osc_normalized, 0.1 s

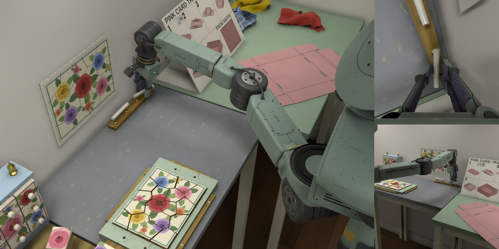R 892 -303 44, 20 -6 -98, 93 -31 21, 24. Base. Camera 176 680 976, 36 -65 -67, -88 -48 -1

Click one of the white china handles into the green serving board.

[0.000, 0.000, -0.003, 0.000, 0.000, 0.000, 0.99, 0.000, 0.000, 0.000]
